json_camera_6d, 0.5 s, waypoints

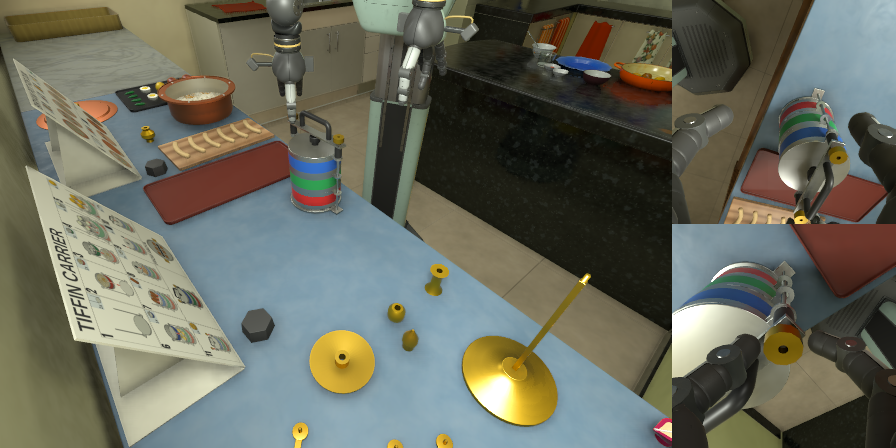R -112 -284 872, -2 75 66, -12 -66 74, 31, tips 0 -25 145, 23 102 129, 0 24 146, -23 102 129. L 165 -286 721, -2 74 67, -54 56 -63, 78, tips 0 54 145, 23 -103 129, 0 -42 147, -23 -102 129. Base. Camera 1456, 2 -75 -67
{"right": {"position": [-0.112, -0.284, 0.872], "rotation": [-0.993, 0.062, -0.101, -0.117, -0.661, 0.741], "gripper": 0.031, "thumb": [0.000, -0.025, 0.145], "index": [0.023, 0.102, 0.129], "middle": [0.000, 0.024, 0.146], "ring": [-0.023, 0.102, 0.129]}, "left": {"position": [0.165, -0.286, 0.721], "rotation": [0.840, 0.375, -0.393, -0.543, 0.556, -0.630], "gripper": 0.078, "thumb": [0.000, 0.054, 0.145], "index": [0.023, -0.103, 0.129], "middle": [0.000, -0.042, 0.147], "ring": [-0.023, -0.102, 0.129]}, "base": [0.000, 0.000, 0.000]}

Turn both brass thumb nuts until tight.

{"right": {"position": [-0.112, -0.284, 0.873], "rotation": [-0.993, 0.063, -0.101, -0.117, -0.661, 0.741], "gripper": 0.031, "thumb": [0.000, -0.025, 0.145], "index": [0.023, 0.103, 0.129], "middle": [0.000, 0.023, 0.146], "ring": [-0.023, 0.102, 0.129]}, "left": {"position": [0.089, -0.278, 0.721], "rotation": [0.960, 0.197, -0.197, -0.279, 0.641, -0.715], "gripper": 0.050, "thumb": [0.000, 0.038, 0.146], "index": [0.023, -0.103, 0.129], "middle": [0.000, -0.028, 0.147], "ring": [-0.023, -0.102, 0.129]}, "base": [0.000, 0.000, 0.000]}
